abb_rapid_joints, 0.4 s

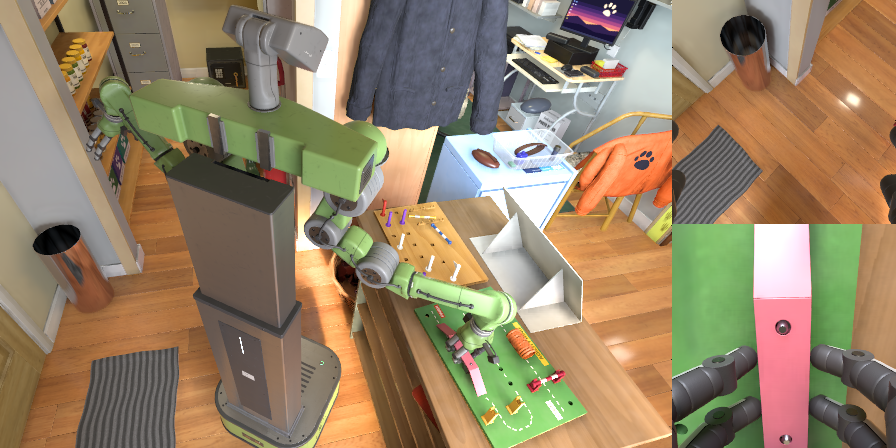R joints 93 -21 72 50 136 130 -93, 73 -590 54, 5 3 -100, -69 72 -1, 32, tips 18 -24 146, 18 24 146, -18 24 146, -18 -23 146. L joints 84 -14 85 68 129 139 -146, 138 677 315, 8 49 -87, 99 -17 0, 126, tips 18 74 147, 18 -74 147, -18 -74 147, -18 74 147. Torso joints 749. Base. Camera -605 -420 1093, 67 25 -70, 41 -91 6
T_ROB_R: MoveAbsJ [92.7,-20.6,71.9,50.1,135.9,129.8,-92.9], vmax, fine, tool0;
T_ROB_R: g_MoveTo 31.8;
T_ROB_R: Set_thumb [18.4,-23.7,146.4];
T_ROB_R: Set_index [18.4,24.1,145.7];
T_ROB_R: Set_middle [-18.4,24.1,146.4];
T_ROB_R: Set_ring [-18.4,-23.1,146.4];
T_ROB_L: MoveAbsJ [84.2,-14.3,84.6,67.9,128.9,139.0,-146.2], vmax, fine, tool0;
T_ROB_L: g_MoveTo 126.1;
T_ROB_L: Set_thumb [18.4,74.0,146.6];
T_ROB_L: Set_index [18.4,-74.1,146.5];
T_ROB_L: Set_middle [-18.4,-74.1,146.5];
T_ROB_L: Set_ring [-18.4,74.1,146.5];
Set_torso [748.6];
Set_base [0.0,0.0,0.0];

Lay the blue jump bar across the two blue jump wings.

T_ROB_R: MoveAbsJ [92.7,-20.7,71.9,50.2,135.9,129.8,-92.9], vmax, fine, tool0;
T_ROB_R: g_MoveTo 38.1;
T_ROB_R: Set_thumb [18.4,-27.1,146.4];
T_ROB_R: Set_index [18.4,27.0,146.8];
T_ROB_R: Set_middle [-18.4,27.4,146.4];
T_ROB_R: Set_ring [-18.4,-27.2,146.4];
